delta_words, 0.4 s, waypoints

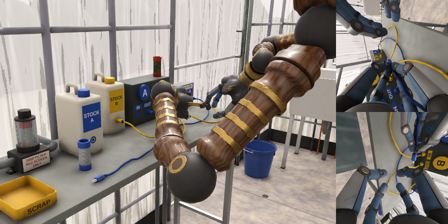R 205 371 1279, -51 77 39, 1 -45 89, 43, tips 0 -32 178, 31 0 178, 0 31 179, -31 0 179. L 69 369 1271, 28 43 86, 58 64 -51, 1, tips 0 9 180, 8 -2 178, -1 -12 180, -11 1 182. Base. Camera 462, 1 29 96, 100 -2 0

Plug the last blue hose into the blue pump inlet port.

R left 13 up 7 away 10 tipnear 3 cw 1 tipright 1 open 1t500500500i500501501m500500500r500500500 L left 18 up 11 away 3 tipaway 2 ccw 18 close 1t500468477i462502468m501544464r548499460 B500500500
